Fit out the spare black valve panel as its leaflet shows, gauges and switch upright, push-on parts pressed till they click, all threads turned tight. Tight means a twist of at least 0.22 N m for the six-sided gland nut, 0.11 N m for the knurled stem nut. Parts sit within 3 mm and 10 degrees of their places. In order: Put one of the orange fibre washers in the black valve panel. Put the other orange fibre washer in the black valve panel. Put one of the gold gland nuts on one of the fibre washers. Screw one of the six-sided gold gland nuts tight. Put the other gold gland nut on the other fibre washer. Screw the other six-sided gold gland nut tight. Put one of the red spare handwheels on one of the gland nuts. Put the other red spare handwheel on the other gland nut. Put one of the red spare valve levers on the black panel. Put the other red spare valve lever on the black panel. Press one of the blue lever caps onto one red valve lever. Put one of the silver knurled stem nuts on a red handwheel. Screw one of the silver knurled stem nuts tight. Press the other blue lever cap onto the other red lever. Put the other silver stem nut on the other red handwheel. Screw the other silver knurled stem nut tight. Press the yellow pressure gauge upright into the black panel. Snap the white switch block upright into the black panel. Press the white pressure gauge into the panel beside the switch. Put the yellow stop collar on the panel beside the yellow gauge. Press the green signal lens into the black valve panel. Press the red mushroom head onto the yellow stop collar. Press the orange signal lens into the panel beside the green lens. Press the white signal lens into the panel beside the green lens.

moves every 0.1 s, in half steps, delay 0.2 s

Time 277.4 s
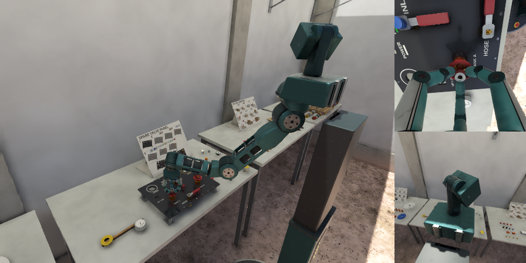C524 R474692478500600500527499404025t500479652i518510653m482510652e543638456

R500500503500394500500t500503500i497498500m502499500
R500500503499436502500t500505500i495497500m504498500
R502500501499488502500t500505500
R501502498500546500500t500505500i495497499m504498500
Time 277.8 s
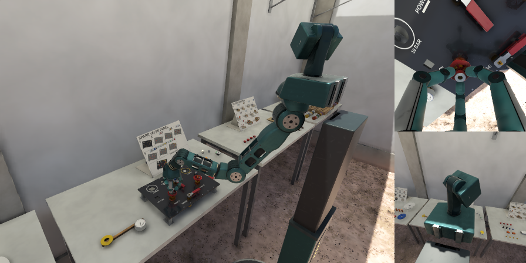C524 R474692479500600500588500452020t500482652i516509653m483510652e553645459

R501502498500588500500t500501500i498499500m501500500
R500500497500608500500t500505498i494496497m506497497
R498500499500612500500t500509495i489493493m511494494
R498500499501612498500t500512494i485491491m514492492
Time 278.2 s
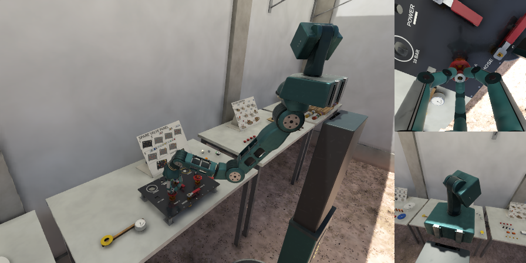C524 R475692479500600499553500415017t500483653i514508653m485509653e549643457

R498500499501612498500i486492492
R497498500501612498500t500510495
R497498500500610500500
R497498500500598500500
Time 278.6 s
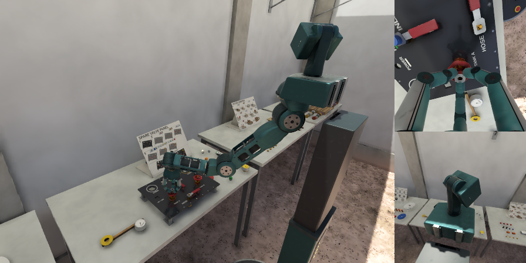C524 R475692479500600500474499403015t500485652i513507652m486508652e536632457

R496498502501584498500
R496498502500572497500t500508496i490494494m510494495
R499498502498548499500t500503499i496498499m503498499
Rt500499500i501500500m499500500
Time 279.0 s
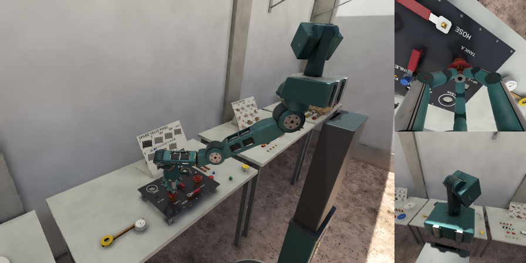C524 R474692478500600500422500437015t500484652i513507652m486508652e523615460

R499498502500480500500m499501500
R499498502500450500500t500499500i501501500m498501500
R502500501500436500500t500498499i501501499m498501500
R500500500500420500500t500497499i502501499m497501500
